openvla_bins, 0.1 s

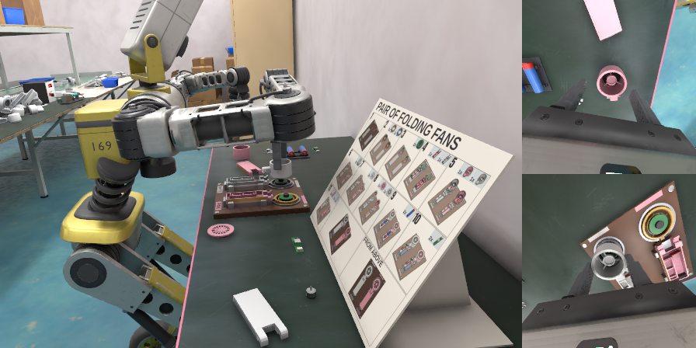R 51 -34 1067, 5 94 33, -26 33 -91, 57. L -63 -119 1363, 5 94 33, -98 -2 21, 78. Base. Camera 1155, -5 -94 -33

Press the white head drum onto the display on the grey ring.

128 128 128 128 128 128 116 128 128 128 128 128 128 181 128 128 128
